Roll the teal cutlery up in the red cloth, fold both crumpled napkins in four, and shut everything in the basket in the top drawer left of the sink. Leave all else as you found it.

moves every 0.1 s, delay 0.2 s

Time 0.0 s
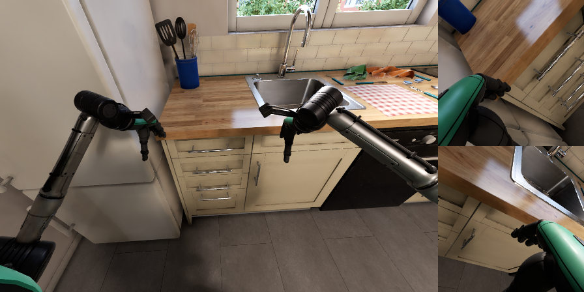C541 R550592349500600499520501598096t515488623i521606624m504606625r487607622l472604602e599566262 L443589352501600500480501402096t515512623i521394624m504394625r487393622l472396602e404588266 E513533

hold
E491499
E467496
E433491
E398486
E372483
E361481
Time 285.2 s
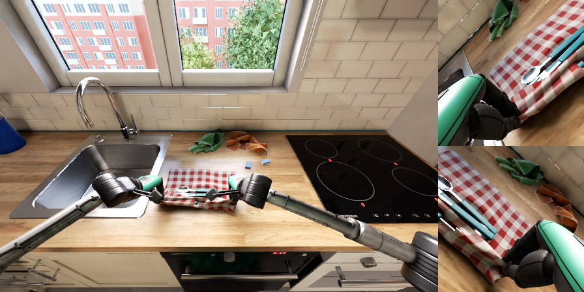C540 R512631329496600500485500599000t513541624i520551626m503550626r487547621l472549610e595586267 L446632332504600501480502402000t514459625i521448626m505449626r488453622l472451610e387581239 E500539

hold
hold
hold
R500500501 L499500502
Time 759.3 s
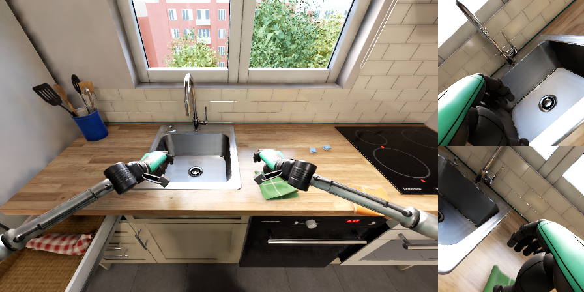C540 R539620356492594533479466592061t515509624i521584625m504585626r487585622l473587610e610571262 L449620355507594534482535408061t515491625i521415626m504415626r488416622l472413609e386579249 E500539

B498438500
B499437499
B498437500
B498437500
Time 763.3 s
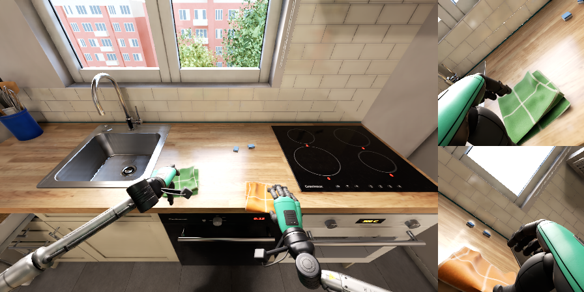C540 R546633327499568573499427568061t515509624i521584625m504585626r487585622l473587610e615581237 L458630343500597525500525403096t515512623i520399626m504394625r488393622l473397603e396589247 E500539

R501519498508503500500 L504517496498496500500
R500516502 L502517498
R500512506502500500500 L501516499
R500509506 L500515499
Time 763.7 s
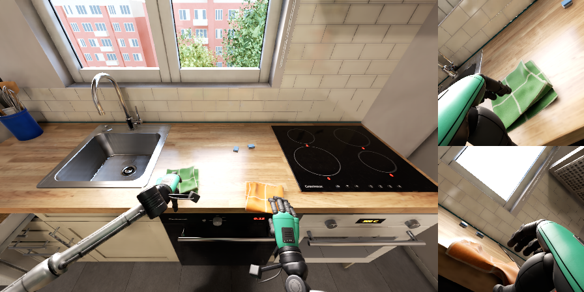C540 R547641325503558582502418558061t515509624i521584625m504585626r487585622l473587610e608589235 L460637341499598521507521402096t515512623i520399626m504394625r488393622l473397603e400593247 E500539

R500507505 L499511500
R500504504 L500507500
R500502502 L500503500
hold
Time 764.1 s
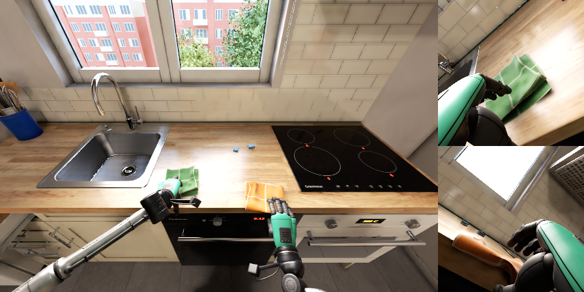C540 R547645327503557582502418557061t515509624i521584625m504585626r487585622l473587610e606591236 L460643341499598521507521402096t515512623i520399626m504394625r488393622l473397603e402595245 E500539

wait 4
R501499500
hold
hold
hold
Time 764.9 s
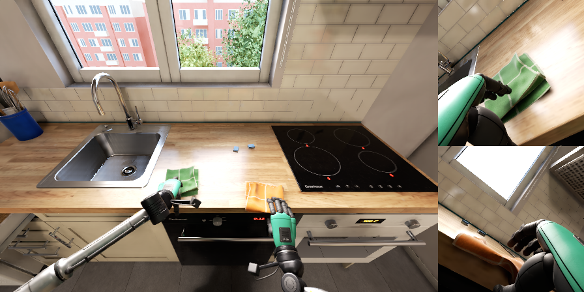C540 R547645327503557582502418557061t515509624i521584625m504585626r487585622l473587610e606591236 L460643341499598521507521402096t515512623i520399626m504394625r488393622l473397603e402595245 E500539

L500500500
hold
hold
hold
R500500500
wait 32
L500501500
hold
L500502500
hold
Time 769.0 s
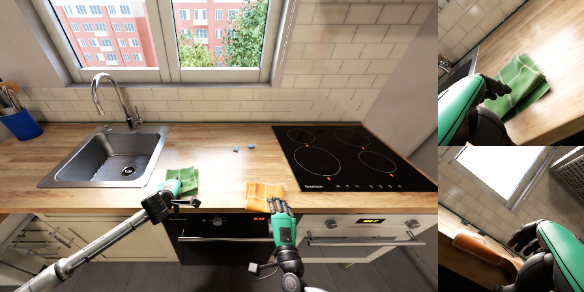C540 R547645327503557582502418557061t515509624i521584625m504585626r487585622l473587610e606591236 L460643341499598521507521402096t515512623i521398625m504394625r488393622l473397603e402595245 E500539

L500502499
hold
L500502500
hold
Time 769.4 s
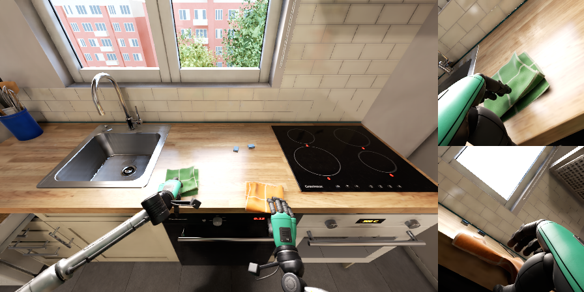C540 R547645327503557582502418557061t515509624i521584625m504585626r487585622l473587610e606591236 L460644341499598521507521402096t515512623i521398625m504394625r488393622l473397603e402595245 E500539

L500502500
L500502500
hold
L500501500
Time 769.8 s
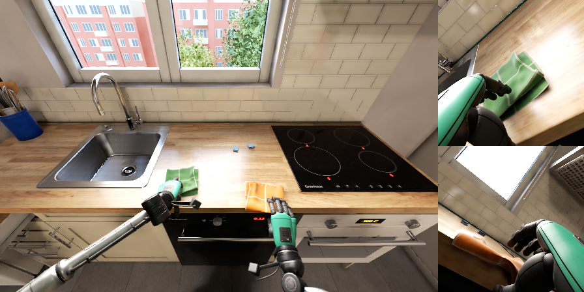C540 R547645327503557582502418557061t515509624i521584625m504585626r487585622l473587610e606591236 L460645341499598521507521402096t515512623i521398625m504394625r488393622l473397603e402595245 E500539

L500502500
hold
hold
hold
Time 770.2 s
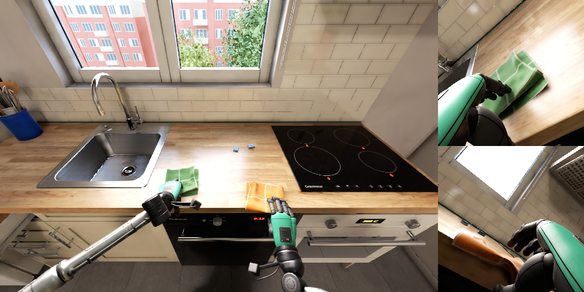C540 R547645327503557582502418557061t515509624i521584625m504585626r487585622l473587610e606591236 L460646341499598521507521402096t515512623i521398625m504394625r488393622l473397603e403595245 E500539

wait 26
L500501500
hold
L500502500
hold
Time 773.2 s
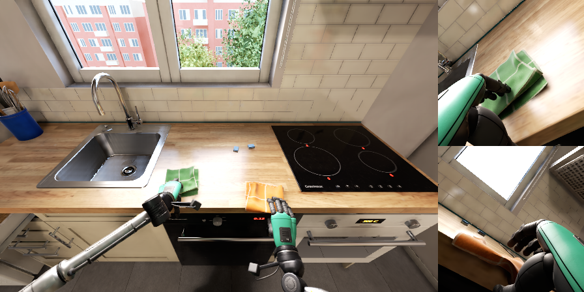C540 R547645327503557582502418557061t515509624i521584625m504585626r487585622l473587610e606591236 L460646341499598521507521402096t515512623i521397625m504394625r488393622l473397603e403595245 E500539

L500502500
Li501497499
L500502499
L500501497
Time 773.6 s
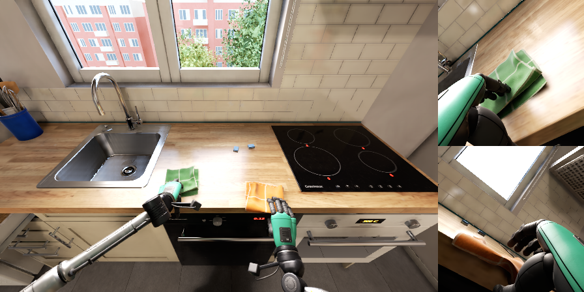C540 R547645327503557582502418557061t515509624i521584625m504585626r487585622l473587610e606591236 L460647341499598521507521402096t515512623i521396625m504394625r488393622l473397603e403596245 E500539

L500501493i500498499m500500501
L500501489
L501501486m499502501
L501501485
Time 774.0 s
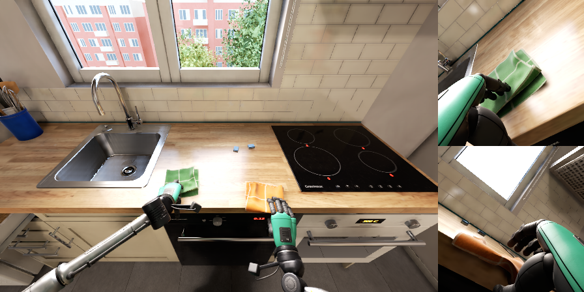C540 R547645327503557582502418557061t515509624i521584625m504585626r487585622l473587610e606591236 L460647339499598521506521402096t515512623i521395624m504392625r488393622l473397603e403596244 E500539

L500502485m499503501
L500502486m500503501
L500502486m500504501
L500502486
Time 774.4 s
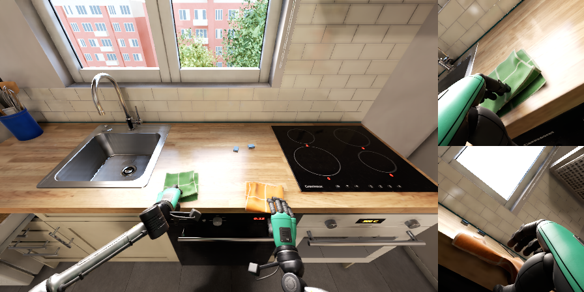C540 R547645327503557582502418557061t515509624i521584625m504585626r487585622l473587610e606591236 L460647334499598522506522403096t515512623i521395625m504392625r488393622l473397603e401595240 E500539

L500502485
L500502485i501497499m500505500
L500502485
L501502486i501496498
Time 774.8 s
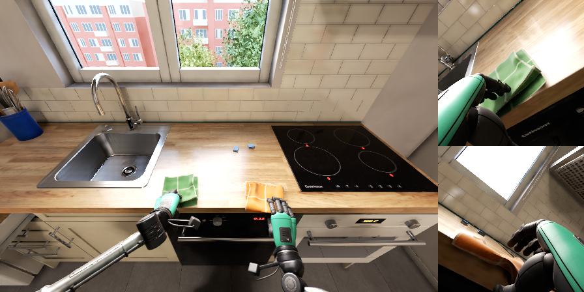C540 R547645327503557582502418557061t515509624i521584625m504585626r487585622l473587610e606591236 L460647328499598522506522403096t515512623i521395625m504392625r488393622l473397603e399595237 E500539

L501502486i500498499
L500502487i499500500
Lm500504501
hold
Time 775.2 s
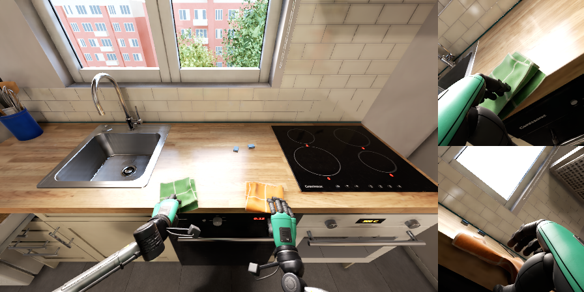C540 R547645327503557582502418557061t515509624i521584625m504585626r487585622l473587610e606591236 L461647323499598522506522403096t515512623i521395624m504393625r488393622l473397603e398594233 E500539

Lm501505501
hold
Lm501505502
L500501499t500491502i500504502m500507501r500504500l500504502
L500501499501500500500t500485501i500510501m500512500r500510500l500508504
L500500499503500501500t500485501i500512501m500512500r500511500l500510505
L500499499506499501500t500489500i500513500m500513500r500511500l500508503
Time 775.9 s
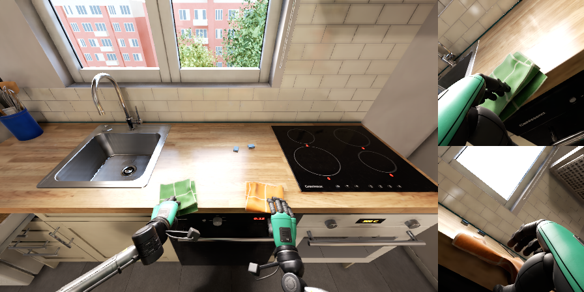C540 R547645327503557582502418557061t515509624i521584625m504585626r487585622l473587610e606591236 L461647322499598522507522403096t515508624i521396625m504395625r488396622l473400605e397594232 E500539

L501498500509499500500t500496500i500512500m500513500r500511500
L501497500511499501500t500496500i500505500m500505500r500504500l500504501
L500497500512499501500i500504500m500505500r500504500
L500498500513499501500t500494500m500500501r500506500l499504500
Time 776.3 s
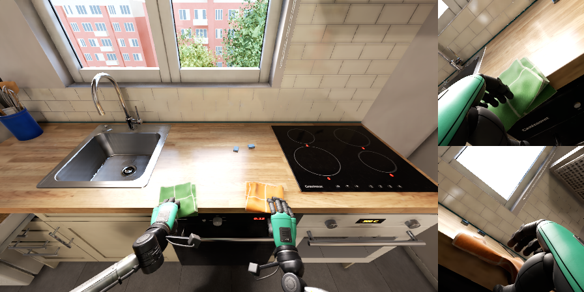C540 R547645327503557582502418557061t515509624i521584625m504585626r487585622l473587610e606591236 L461646322498595532507532406067t515494624i521413625m504412625r488411622l473410609e398594229 E500539

L500500501513499501500t500499500i500501500m500501500r499500500l500501500
L500501502513499501500m500501500r500501500l500499500
L500501502512498501500e505505495
L499502501512498501500
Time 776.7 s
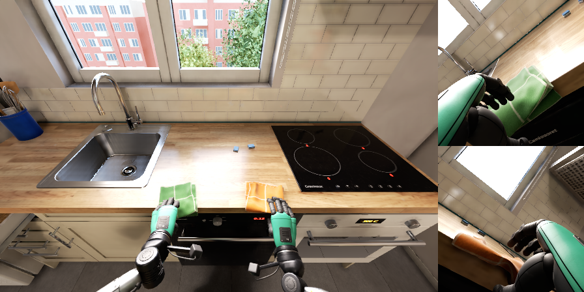C540 R547645327503557582502418557061t515509624i521584625m504585626r487585622l473587610e606591236 L461645323495588548508548413062t515490624i521414625m504413625r487414622l473413609e400596225 E500539

L499502502512498501500
L500503501513499501500
L500503502513499502500
R500500501 L500503503512498502500i500501500
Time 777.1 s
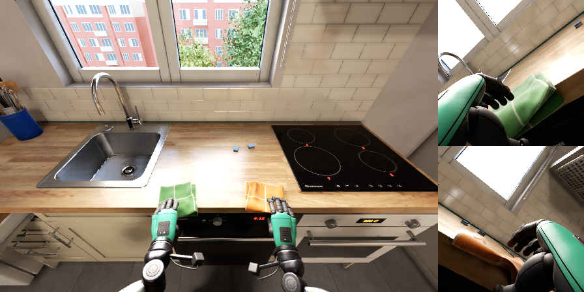C540 R547645327503557582502418557061t515509624i521584625m504585626r487585622l473587610e606591236 L460645324493578562509562422062t515492624i521414625m504414625r488414622l473412609e402597223 E500539

R499500503500501500500 L499502505511498501500
R498499506 L500502507510499501500
R498499509499501500500 L499502509509500501500
R498498510499501500500 L499500510507500501500
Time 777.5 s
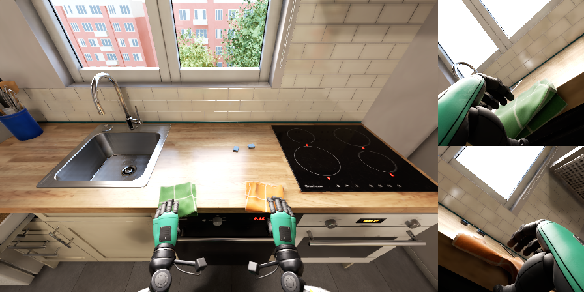C540 R547645328503557582503418557061t515509624i521584625m504585626r487585622l473587610e605592236 L460646326489566574509575434062t515492624i521415625m504414625r488414622l473412609e406600223 E500539

R498497510 L499497510505500501500
R498495508500501500500 L499495509503500500500
R499494506 L500493507502500500500
R500494504 L500493504
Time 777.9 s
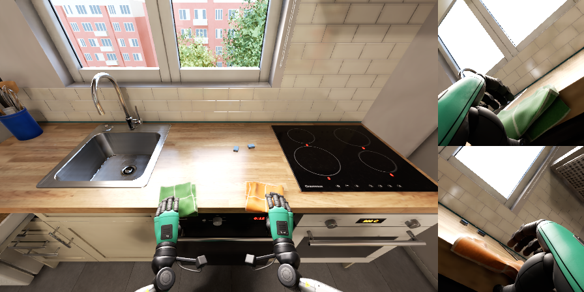C540 R546644332504558582503418558061t515509624i521584625m504585626r487585622l473587610e604593237 L460645330488559580508581441062t515492624i521415625m504414625r488414622l473412609e408602225 E500539

R500496502 L500495502
R500498501
hold
hold
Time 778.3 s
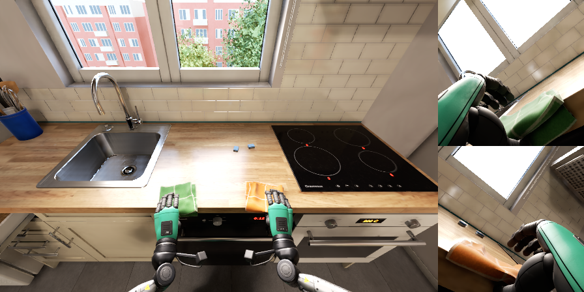C540 R546642333505558581504418558061t515509624i521584625m504585626r487585622l473587610e604592238 L460643332489558580508581442062t515492624i521415625m504414625r488414622l473412609e408602226 E500539

hold
Lt500505500i500495500m500496500r500495500l500498500
L500502498t500510500i500490500m500490500r500490500l500493498
L500503496t500510500i500490500r500490500l500492497
L501504495
L501504495501500500500
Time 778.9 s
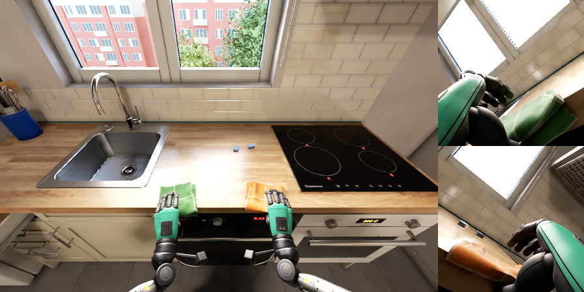C540 R546642333505558582504418558061t515509624i521584625m504585626r487585622l473587610e604592238 L460644331488558580508581442076t515498625i521408625m504407625r488407622l473407608e408602226 E500539

L501505496
L500505497
L500505499
L500505500
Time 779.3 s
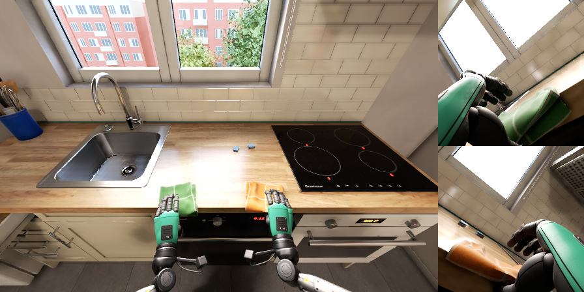C540 R546642333505558582504418558061t515509624i521584625m504585626r487585622l473587610e604592238 L460646329488557581508582443083t515503624i521404625m504404625r488403622l473405607e409602225 E500539

L500505502
L500505502
L500505504
L500504504
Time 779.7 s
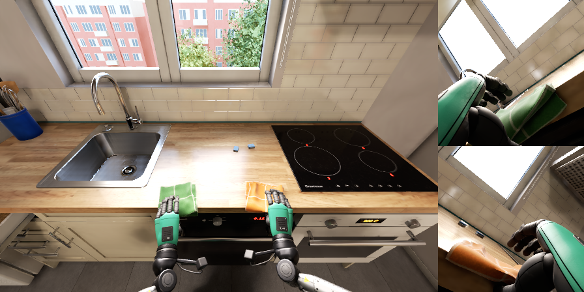C540 R546642333505558582504418558061t515509624i521584625m504585626r487585622l473587610e604592238 L460648330488557581508582443083t515503624i521404625m504404625r488403622l473405607e409602226 E500539

L500504505
L500502505
L500500506
L500499506
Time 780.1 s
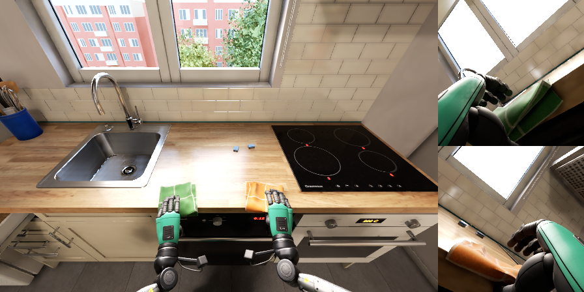C540 R546642333505558582504418558061t515509624i521584625m504585626r487585622l473587610e604592238 L460650331488557581508582443083t515503624i521404625m504404625r488403622l473405607e411603227 E500539

L500499506
L500498505
L499496504
L500494503
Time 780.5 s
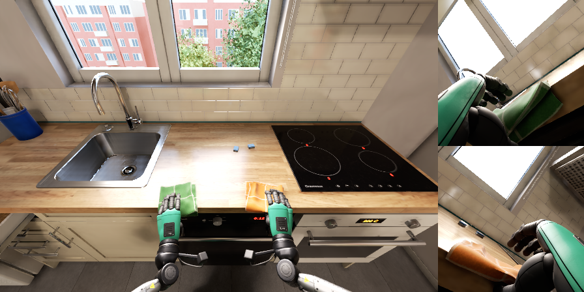C540 R546642333505558582504418558061t515509624i521584625m504585626r487585622l473587610e604592238 L460649334488557581508582443083t515503624i521404625m504404625r488403622l473405607e411603228 E500539

L500494502
L500494500
L500494498
L500494497
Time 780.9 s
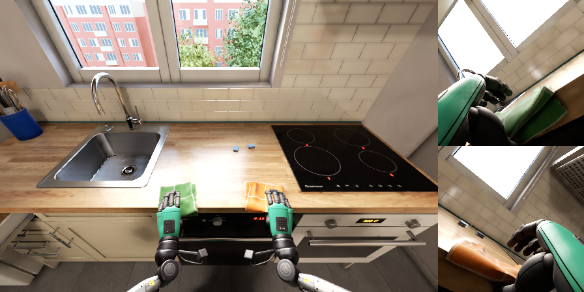C540 R546642333505558582504418558061t515509624i521584625m504585626r487585622l473587610e604592238 L460647335488558581508582443083t515503624i521404625m504404625r488403622l473405607e411603229 E500539

L500495497
L500495497
L500495497
L500494497
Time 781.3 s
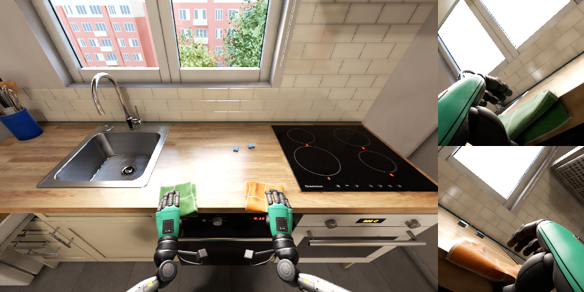C540 R546642333505558582504418558061t515509624i521584625m504585626r487585622l473587610e604592238 L460645334489558581508582443083t515503624i521404625m504404625r488403622l473405607e410603228 E500539

L500494497
L500495497
L500495498
L500494498
